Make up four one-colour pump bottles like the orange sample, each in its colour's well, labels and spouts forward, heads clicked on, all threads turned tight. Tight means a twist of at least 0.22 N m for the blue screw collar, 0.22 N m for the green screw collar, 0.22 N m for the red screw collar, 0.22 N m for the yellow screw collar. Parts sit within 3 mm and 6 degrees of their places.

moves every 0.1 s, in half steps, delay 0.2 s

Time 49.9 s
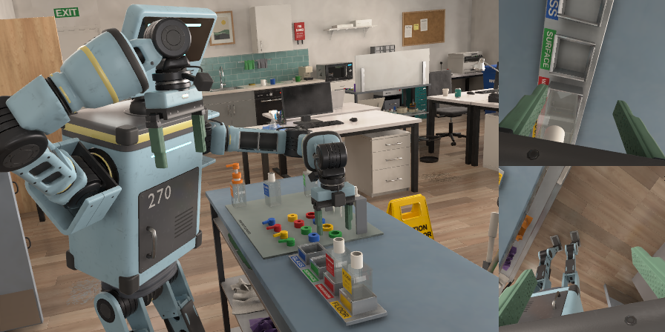C515 R462546454499600500451499413110e396523427 L547626544501600500597500526076e531577619

L504492610500504500500
L503494612
L503494612501502501500
L504492610501502501500
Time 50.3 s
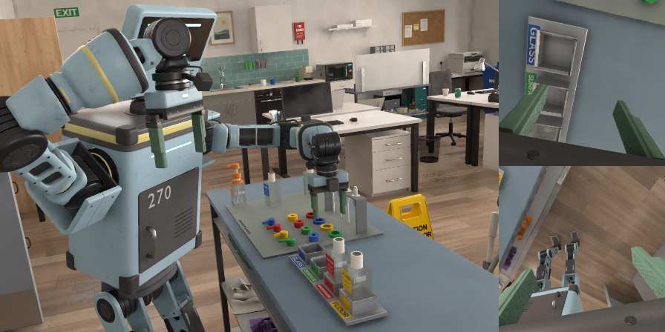C515 R462546454499600500451499413110e396523427 L548624569501600500597499524076e525575642

L504494610500504503500
L504496613
L503494612500502500500
L503494612500502500500
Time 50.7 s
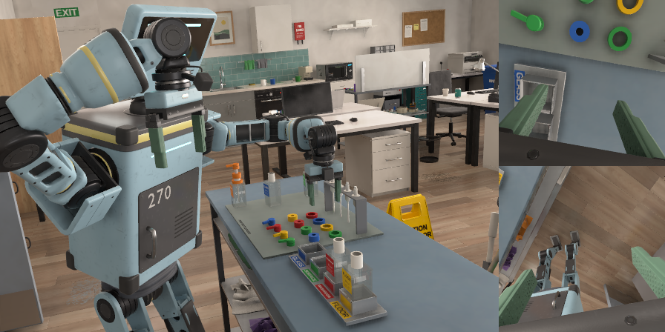C515 R462546454499600500451499413110e396523427 L548622593500600500598500522076e513571662

L504494610500504500500
L504494610
L503494612501502501500
L504492610500502500500
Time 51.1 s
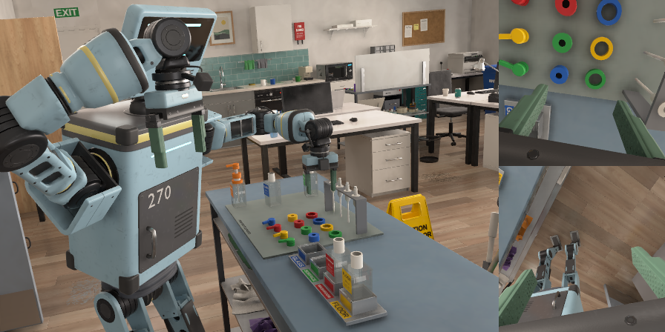C515 R462546454499600500451499413110e396523427 L549621618500600500598500519076e499566676

L504494610501504499500e441482531
L504494613e450488523
L504494610500502500500e457490518
L504494613500502500500e460490515
